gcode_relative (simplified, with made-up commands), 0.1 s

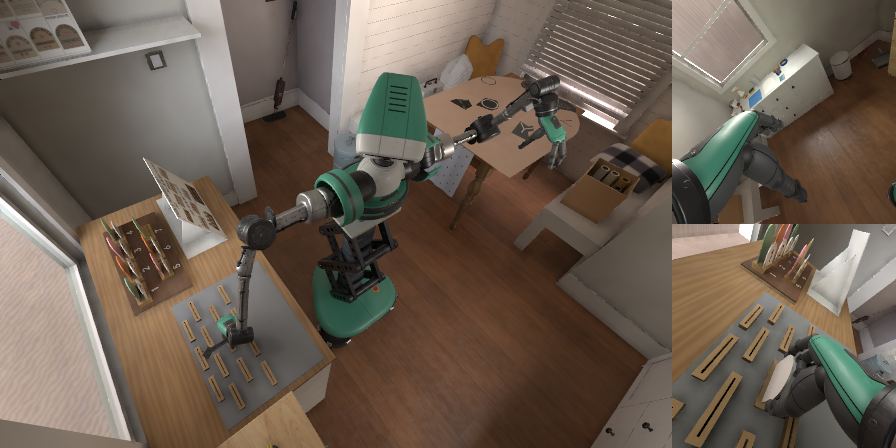R 77 -725 63, 0 -12 -99, -100 0 0, 49, tips 15 4 124, 15 91 125, 6 44 68, -10 40 61, -21 40 55. L 343 392 591, 0 0 -100, -100 0 0, 96, tips 15 12 123, 21 -106 124, 4 -106 125, -13 -107 122, -28 -104 102. Base. Camera 584 -702 1268, -46 41 -79, 60 80 6

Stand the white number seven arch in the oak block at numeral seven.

T1 G91 G1 X-1.4 Y-0.9 Z10.2 A0.0 B0.0 C0.2 S33.6
